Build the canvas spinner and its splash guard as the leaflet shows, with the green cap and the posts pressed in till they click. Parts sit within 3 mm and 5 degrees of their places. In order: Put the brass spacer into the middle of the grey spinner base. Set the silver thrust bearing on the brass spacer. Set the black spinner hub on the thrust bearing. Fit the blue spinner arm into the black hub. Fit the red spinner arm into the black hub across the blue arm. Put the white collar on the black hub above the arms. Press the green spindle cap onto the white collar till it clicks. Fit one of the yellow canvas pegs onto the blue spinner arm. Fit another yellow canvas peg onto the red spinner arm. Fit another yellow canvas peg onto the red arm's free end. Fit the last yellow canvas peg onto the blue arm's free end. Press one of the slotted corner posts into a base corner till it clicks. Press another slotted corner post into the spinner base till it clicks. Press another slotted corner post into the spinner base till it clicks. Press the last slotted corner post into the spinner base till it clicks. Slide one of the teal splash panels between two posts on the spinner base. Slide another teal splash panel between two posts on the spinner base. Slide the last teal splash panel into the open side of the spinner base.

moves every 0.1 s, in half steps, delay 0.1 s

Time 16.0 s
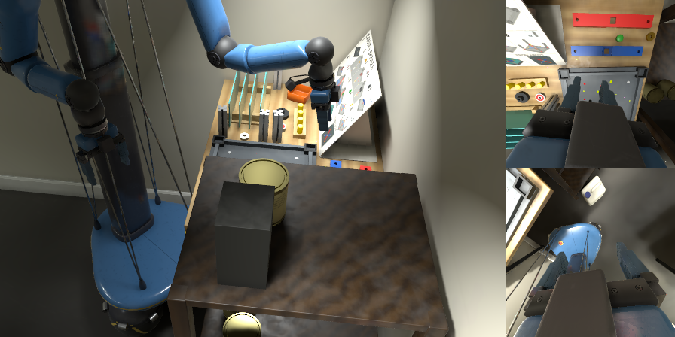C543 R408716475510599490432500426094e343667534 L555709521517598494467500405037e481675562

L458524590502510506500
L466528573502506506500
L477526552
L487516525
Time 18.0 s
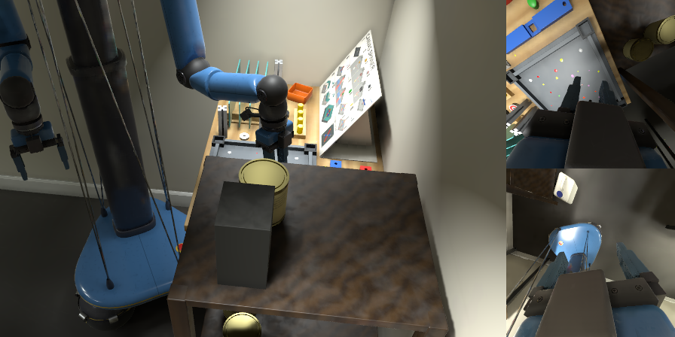C543 R366716475506599487408500460094e331667555 L518716480510599490428500431037e461680542

hold
hold
hold
hold
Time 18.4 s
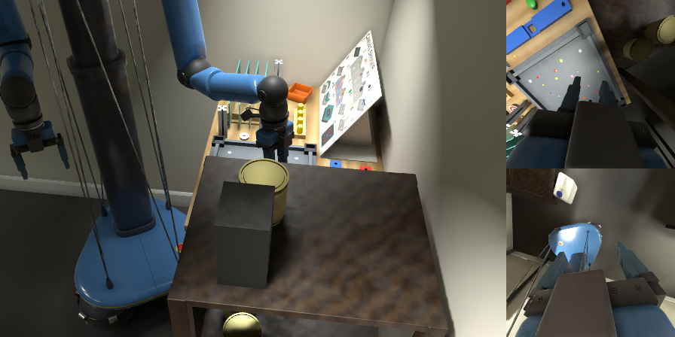C543 R366716475506599487408500460094e331667556 L519716480509599490428499431037e461680542

L510486495500504500500
L527474492500512500500
L542474493500520500500
L554480498500528500500
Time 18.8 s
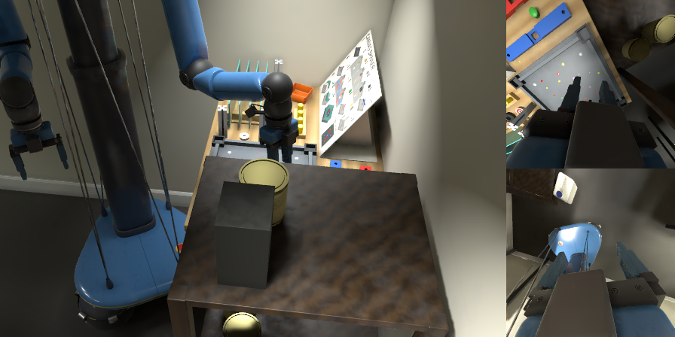C543 R366716475506599487408500460094e331667556 L522712479509599489423500436037e463679540

L563482506499532499500
L566482512499534499500
L566484514499534499500
L564486510499534499500
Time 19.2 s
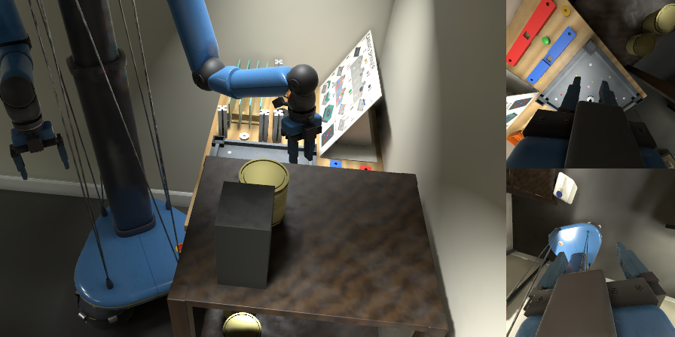C543 R366716475506599487408500460094e331667556 L537709480506599486410499457037e472677535

L562486503500534497500
L559488492501534499500
L554490480500534500500
L548490468499534499500
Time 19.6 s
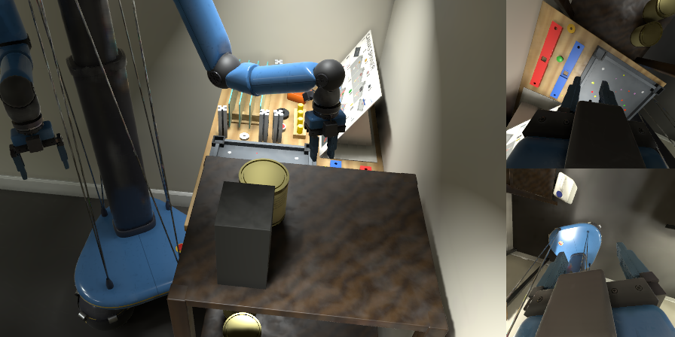C543 R366716475506599487408500460094e331667556 L550706480502599485402500482037e483672531

L545488457499534499500
L540488448499534499500
L539490443499534499500
L539492443499534499500
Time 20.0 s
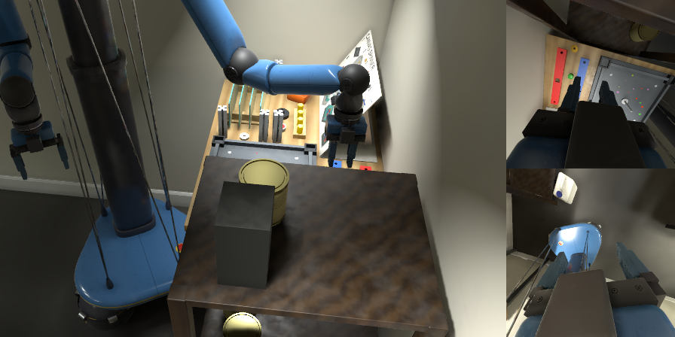C543 R366716475506599487408500460094e331667556 L560704469498599484400500508037e494664524

L540494448499534499500
L545496454499532499500
L547502467499524501500
L543508480500514500500
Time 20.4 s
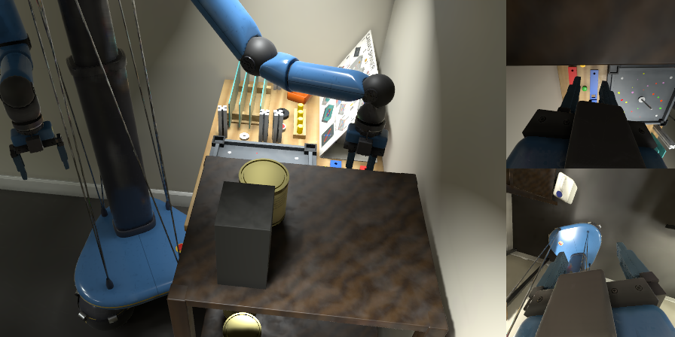C543 R366716475506599487408500460094e331667556 L569703458494599484406500533037e505651514

L527506492499506499500
hold
hold
hold
